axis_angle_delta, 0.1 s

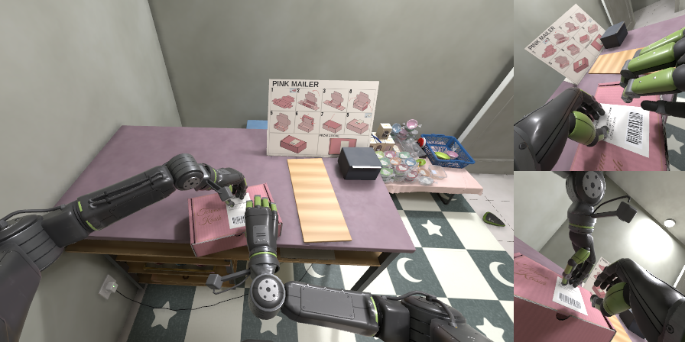R 427 31 921, 79 8 -61, 61 7 79, 18, tips 16 33 123, 21 64 125, 4 66 125, -12 65 121, -27 67 109. L 494 87 890, 0 -10 -100, -81 59 -6, 20, tips 15 -28 124, 21 -64 126, 4 -63 125, -13 -65 122, -27 -67 109. Base. Head 3 46. Camera 73 4 1430, 71 4 -70, 5 -100 0

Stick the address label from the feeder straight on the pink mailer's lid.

right position: 1.5 -2.2 -0.2; rotation: 0.00 0.03 1.00 8.8; gripper: 1.4; thumb: 0.0 0.5 -0.2; index: 0.0 -0.3 -0.1; middle: 0.0 -0.2 0.0; ring: 0.0 0.0 0.0; little: 0.0 0.0 0.0
left position: -0.3 0.3 -1.9; rotation: 0.50 0.85 0.17 0.6; gripper: 2.3; thumb: 0.0 0.3 0.1; index: 0.0 0.0 0.0; middle: 0.0 0.1 0.0; ring: 0.1 0.0 0.0; little: 0.0 0.0 0.0
base: 0.0 0.0 0.0
